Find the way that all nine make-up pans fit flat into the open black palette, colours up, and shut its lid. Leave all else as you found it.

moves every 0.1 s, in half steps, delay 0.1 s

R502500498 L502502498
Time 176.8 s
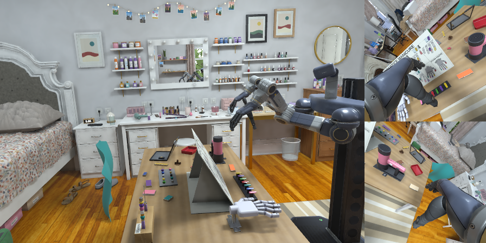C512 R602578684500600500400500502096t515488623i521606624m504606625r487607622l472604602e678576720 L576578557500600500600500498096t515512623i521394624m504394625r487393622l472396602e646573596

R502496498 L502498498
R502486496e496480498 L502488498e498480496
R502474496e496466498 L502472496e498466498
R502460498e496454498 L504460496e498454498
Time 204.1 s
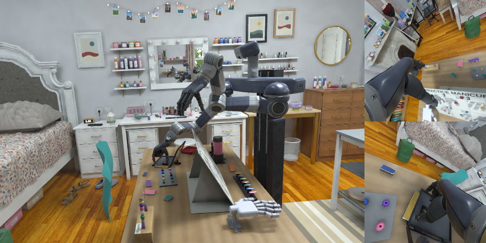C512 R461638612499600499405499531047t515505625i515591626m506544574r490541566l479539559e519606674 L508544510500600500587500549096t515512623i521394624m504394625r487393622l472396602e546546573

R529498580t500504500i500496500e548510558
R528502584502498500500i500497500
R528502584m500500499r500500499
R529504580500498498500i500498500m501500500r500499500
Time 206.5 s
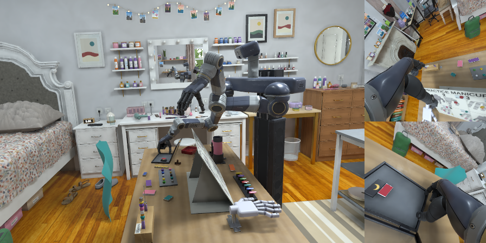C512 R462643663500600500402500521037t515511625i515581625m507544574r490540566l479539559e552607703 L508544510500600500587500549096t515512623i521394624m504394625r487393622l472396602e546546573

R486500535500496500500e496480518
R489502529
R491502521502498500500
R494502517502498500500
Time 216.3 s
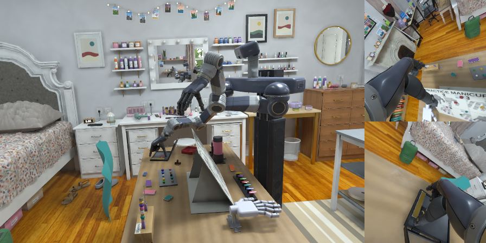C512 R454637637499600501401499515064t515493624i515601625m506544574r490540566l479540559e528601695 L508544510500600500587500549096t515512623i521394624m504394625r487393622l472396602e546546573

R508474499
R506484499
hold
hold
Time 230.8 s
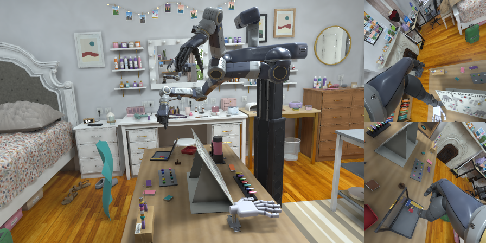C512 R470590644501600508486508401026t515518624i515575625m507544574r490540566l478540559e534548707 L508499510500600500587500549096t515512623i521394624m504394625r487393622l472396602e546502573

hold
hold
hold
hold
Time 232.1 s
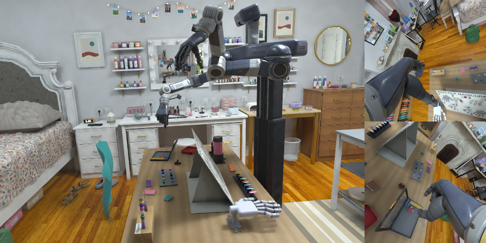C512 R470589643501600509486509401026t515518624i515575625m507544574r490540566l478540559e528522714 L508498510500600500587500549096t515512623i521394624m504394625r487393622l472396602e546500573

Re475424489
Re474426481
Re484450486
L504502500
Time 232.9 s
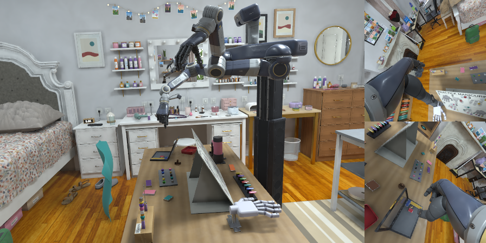C512 R470589644501600508486509401026t515518624i515575625m507544574r490540566l478540559e522503712 L508498510500600500587500549096t515512623i521394624m504394625r487393622l472396602e546500574

R511468495500490500500t500487500i500513500
R532466484500476500500t500479500i500520500e500480498
R554474470500460500500t500476499i500522499e496484496
R571484460498450500500i500515499e493490493
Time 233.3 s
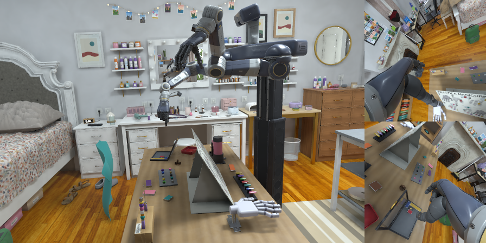C512 R473584642501600508495508400045t515506624i515589626m507544574r490540566l478540559e523501712 L508498510500600500587500549096t515512623i521394624m504394625r487393622l472396602e546500573

R582494455498444500500t500492499
R586498454498442500500
R586500454498440500500e474502479
R584502453500440498500e465498470
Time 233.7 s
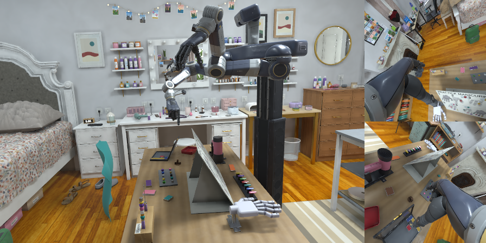C512 R489582633497600507536507407069t515489623i515604624m507544574r490540566l478540559e520501710 L508498510500600500587500549096t515512623i521394624m504394625r487393622l472396602e546500573

R584502453500442498500e462504463
R586502454498442498500e461504457
R586500454498442498500e456504447
R584502453500442498500e451504436
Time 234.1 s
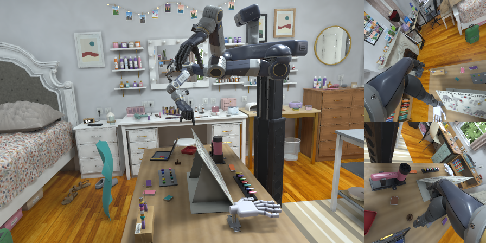C512 R507582622495600504573506432069t515489623i515604624m507544574r490540566l478540559e512502702 L508498510500600500587500549096t515512623i521394624m504394625r487393622l472396602e546500573

R584502453500442498500e450506428
R584506455498442498500e453508420
R584510453498442498500e454514408
R584514453500442498500e456520392
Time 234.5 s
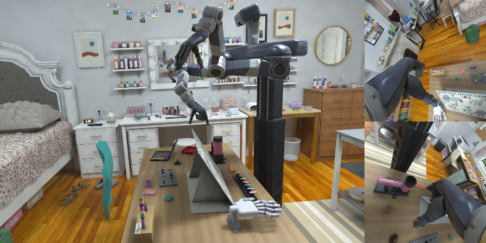C512 R527582611495600501597505476069t515489623i515604624m507544574r490540566l478540559e499506681 L508498510500600500587500549096t515512623i521394624m504394625r487393622l472396602e546500573

R584520453500442498500e464518381
R582530457500442498500
R577536459500442498500
R573544460500442498500e503534367
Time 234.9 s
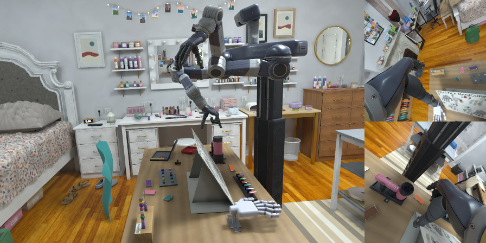C512 R543587602496600500599504515069t515489623i515604624m507544574r490540566l478540559e493510661 L508498510500600500587500549096t515512623i521394624m504394625r487393622l472396602e546500574

R569554462500442498500e517534367
R562562465500442498500e530542377
R556570470500442498500e541544388
R547578477500442500500e550544399
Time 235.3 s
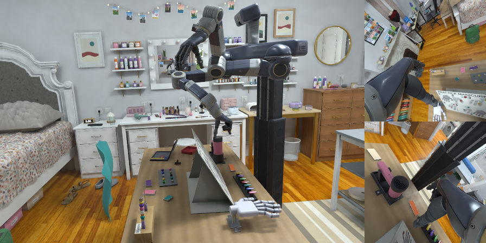C512 R559600593498600500580501561069t515489623i515604624m507544574r490540566l478540559e499522626 L509498510500600500587500549096t515512623i521394624m504394625r487393622l472396602e546500574

R539584480500442500500e557542410
R530588485500442498500e562542421
R523590489500442498500e564540433
R517590492500444500500e567538441
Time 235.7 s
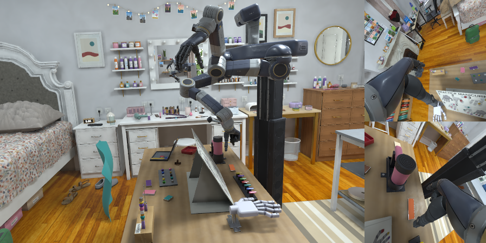C512 R566616589499600500550500586069t515489623i515604624m507544574r490540566l478540559e510530611 L509498510500600500587500549096t515512623i521394624m504394625r487393622l472396602e546500574

R511586495500446500500e564536455
R506570499500458500500e550528470
R504548500500470500500e534516482
R502526500498484500500e515504492
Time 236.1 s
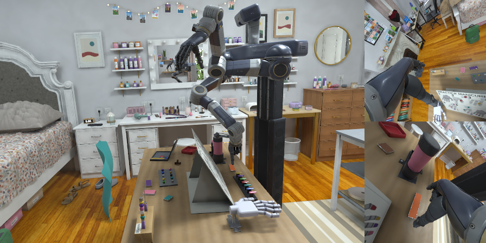C512 R568634588500600501514499599069t515489623i515604624m507544574r490540566l478540559e524539601 L509498510500600500587500549096t515512623i521394624m504394625r487393622l472396602e546500574

hold
hold
hold
hold
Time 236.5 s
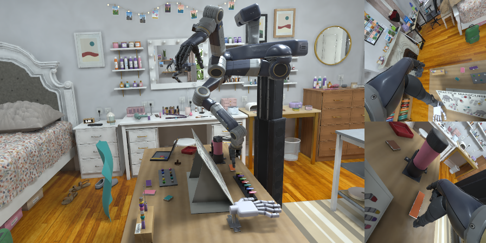C512 R568637588500600500507500600069t515489623i515604624m507544574r490540566l478540559e527541599 L509498510500600500587500549096t515512623i521394624m504394625r487393622l472396602e546500574

R500512502
R500524504500498500500
R500532504
R500532504
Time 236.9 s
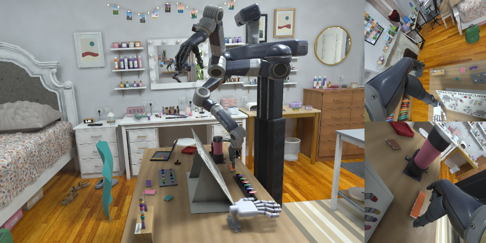C512 R568639588500600500506500600069t515489623i515604624m507544574r490540566l478540559e527542600 L509498510500600500587500549096t515512623i521394624m504394625r487393622l472396602e546500574

R500526502
R502520502
hold
hold
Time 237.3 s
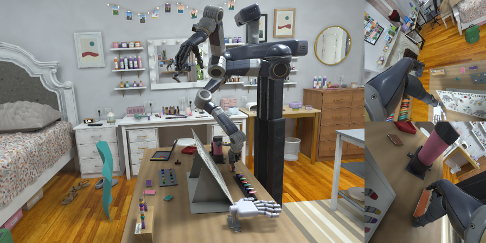C512 R568644588500600500506500600069t515489623i515604624m507544574r490540566l478540559e530545600 L509498510500600500587500549096t515512623i521394624m504394625r487393622l472396602e546500574

R500502500
hold
Rt500508501i500496501
Rt500509501i500489501
R502504500i500494501
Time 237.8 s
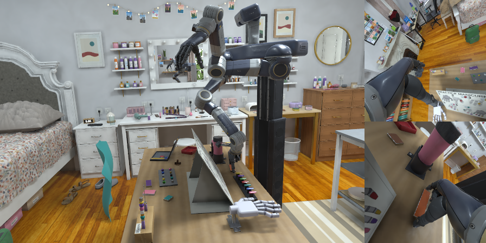C512 R568645588500600500506500600066t515491624i515602625m507544574r490540566l478540559e530546600 L509498510500600500587500549096t515512623i521394624m504394625r487393622l472396602e546500574

Rt500501500i500501500
Rt500506501i500497501r500500499
Rt500510502i500490502m500500497r500500497l501500498
hold
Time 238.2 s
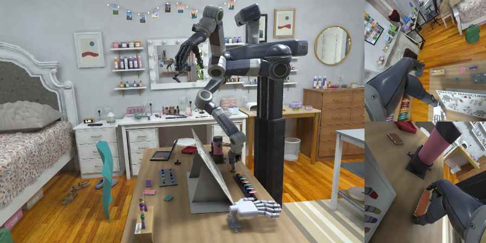C512 R568645588500600500506500600060t515496624i515599626m507544574r490540566l478540559e530546600 L509498510500600500587500549096t515512623i521394624m504394625r487393622l472396602e546500574

Rt500510501m500500497r500500497l501501497
Rm500500497r500500497
Rm500500497r500500497l500500498
Rm500500497r500500497l500500498
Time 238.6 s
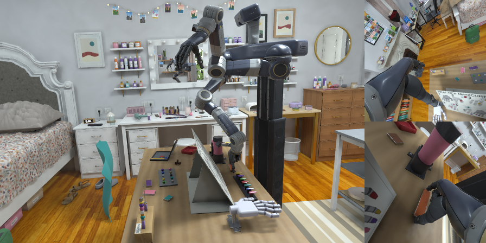C512 R568645588500600500506500600058t515497624i515597626m507544570r490540562l479540556e530546600 L509498510500600500587500549096t515512623i521394624m504394625r487393622l472396602e546500574

hold
Rm500500497r500501497l500501498
R502500502
R502480502m500500497l500501498e485478494
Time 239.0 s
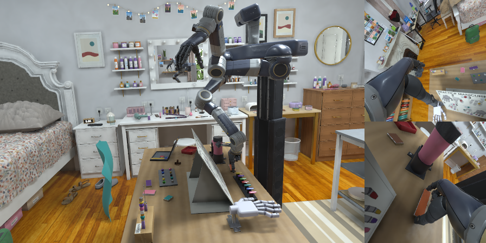C512 R568645588500600500506500600058t515497624i515597626m507544565r490541558l478541553e530546600 L509498510500600500587500549096t515512623i521394624m504394625r487393622l472396602e546500574

R500454500m500501498r499501498l500501498e472462495
R500424500e462448498
R502402500e456436499
R502388500m500500499r500502499e456430501
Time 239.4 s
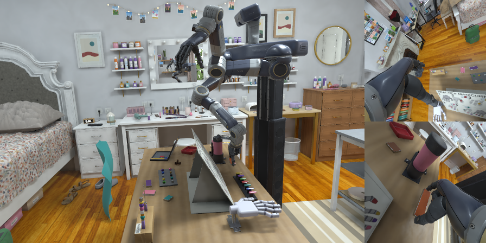C512 R568629588500600500506500600059t515497624i515597626m507545563r490541556l478542551e523536600 L509498510500600500587500549096t515512623i521394624m504394625r487393622l472396602e546500574

R502384502500502500500e459430505
R500404504502514502500e462442514
R495430505502528502500e461458524
R482438514502544502500e446466548
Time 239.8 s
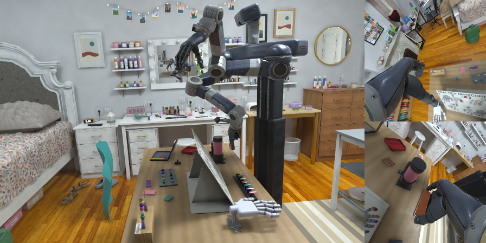C512 R567609588499600500513500599059t515497624i515597626m507545563r490543556l478542551e517526601 L509498510500600500587500549096t515512623i521394624m504394625r487393622l472396602e546500574

R465438524502556502500e433464573
R450450534504560502500e429460592
R439466543504558502500e433466609
R432480546502558502500e444472618
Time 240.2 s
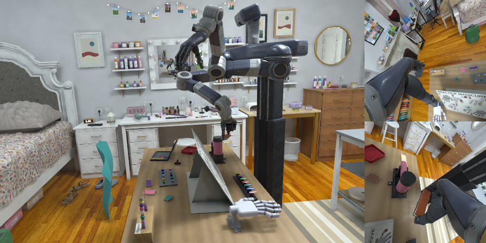C512 R558597594498600502552499585059t515497624i515597626m507545563r490543556l478542551e504519616 L509498510500600500587500549096t515512623i521394624m504394625r487393622l472396602e546500573

R430488548502560500500e455474628
R430494548504560500500e469480627
R430498548504558502500e481478627
R430500548504558502500e494478624
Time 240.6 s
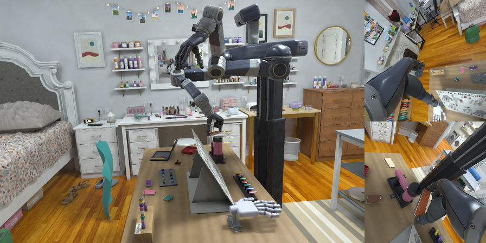C512 R543594605499600505584498554059t515497624i515597626m507545563r490543556l478542551e494514643 L508498510500600500587500549096t515512623i521394624m504394625r487393622l472396602e546500574

R428502548504560500500e506484618
R428502546504560500500e515486613
R428504546504558500500e521484599
R430502548504558498500e527484594
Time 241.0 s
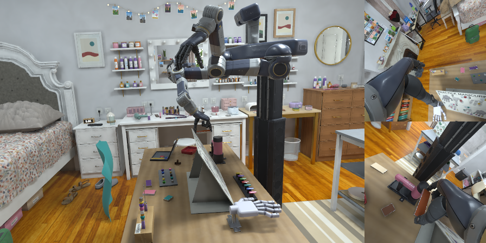C512 R525594617502600508600498506059t515497624i515597626m507545563r490543556l478542551e496511674 L508498510500600500587500549096t515512623i521394624m504394625r487393622l472396602e546500574

R428500546504560500500e532486586
R428502546504560500500e534492574
R428502548504558498500e536492569
R430500548502558498500e535496558
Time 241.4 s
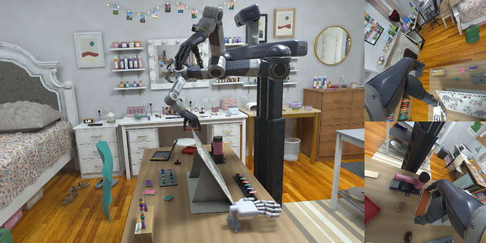C512 R509594628507599509592497461059t515497624i515597626m507545563r490543556l478542551e504509692 L508497510500600500587500549096t515512623i521394624m504394625r487393622l472396602e546500573

R430500546502558498500e534494552
R428502546502560498500e535500546
R428502548502560498500e530502538
R430502548502558498500e527502531
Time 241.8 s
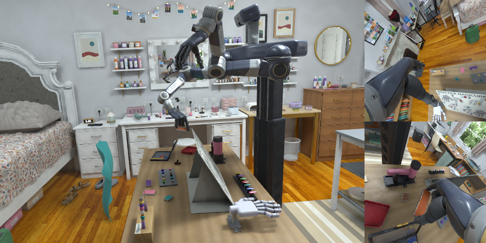C512 R495594637512599506570496428059t515497624i515597626m507545563r490543556l478542551e510510700 L508497510500600500587500549096t515512623i521394624m504394625r487393622l472396602e546500573

R430506548502558498500e525508527
R430512546500560498500e524514523
R434524547500560498500e524534521
R441540541500558498500
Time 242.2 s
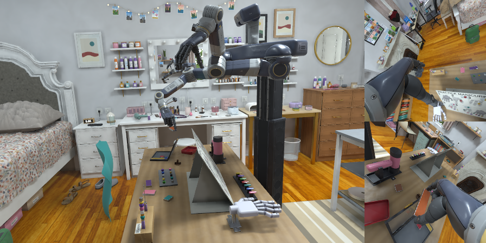C512 R479596648516599501531496405059t515497624i515597626m507545563r490543556l478542551e516512706 L508497510500600500587500549096t515512623i521394624m504394625r487393622l472396602e546500573

R450550534500558498500
R467556524500550498500
R484562512500540500500
R496584504500524500500e505546489
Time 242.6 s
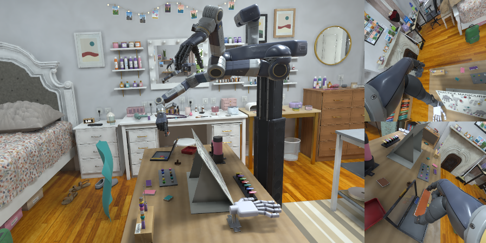C512 R469607654518598493491495401059t515497624i515597626m507545563r490543556l478542551e521523709 L508497510500600500587500549096t515512623i521394624m504394625r487393622l472396602e546500573

R502606500e494560469
R502612498e489568456
R502602498e489562454
R502576498e492544463
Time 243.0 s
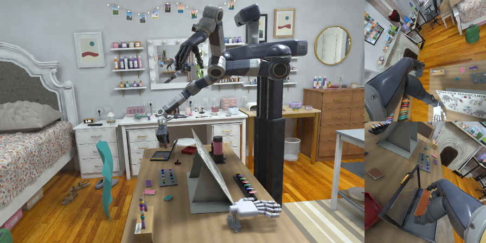C512 R469630655518598492484495401059t515497624i515597626m507545563r490543556l478542551e521537703 L508498510500600500587500549096t515512623i521394624m504394625r487393622l472396602e546500573

R502550498e495528473
R502524500t499509501i501491501e497510488
R502508500e498498498
Re498494502
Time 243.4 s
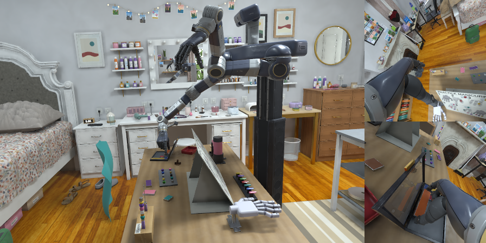C512 R469639655517598492484495401059t514497624i515597626m507545563r490543556l478542551e520545697 L508498510500600500587500549096t515512623i521394624m504394625r487393622l472396602e546500573

hold
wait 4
Rt502509501
R502500498501502506500
R504500498502502516500
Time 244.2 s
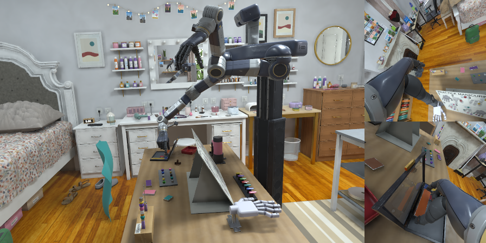C512 R469639655517598492484495401058t514497624i516597625m507545563r490543556l478542551e520545697 L508498510500600500587500549096t515512623i521394624m504394625r487393622l472396602e546500573

R506500499503502527500
R506500499506504535500
R508500499506504535500
R506500499504502531500
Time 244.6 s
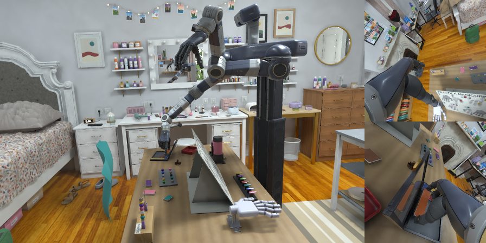C512 R469639654499600495483495402059t515497624i516597626m507545563r490543556l478542551e528544705 L508498510500600500587500549096t515512623i521394624m504394625r487393622l472396602e546500573

R504502498504502521500e522494517
hold
R500500500
hold
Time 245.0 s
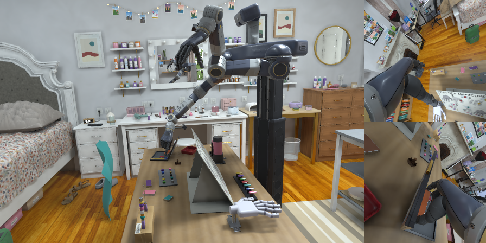C512 R469639654483599498482495402059t516497624i516597626m507545563r490543556l478542551e534544708 L509497510500600500587500549096t515512623i521394624m504394625r487393622l472396602e546500573

hold
hold
hold
hold
